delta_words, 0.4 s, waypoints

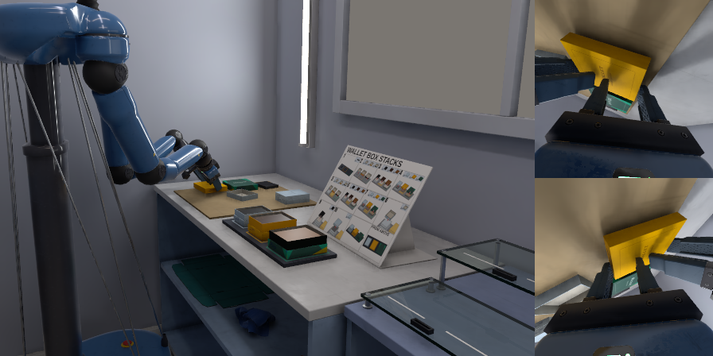R -213 466 2016, 23 76 61, -62 -37 69, 41. L -257 463 2090, 60 80 0, -38 29 88, 52. Base. Camera 513, 0 21 98, 100 -1 0

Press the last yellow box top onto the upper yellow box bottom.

R left 1 up 16 away 3 tipaway 1 close 1 L right 1 up 15 near 2 tipnear 1 close 1 B500500500
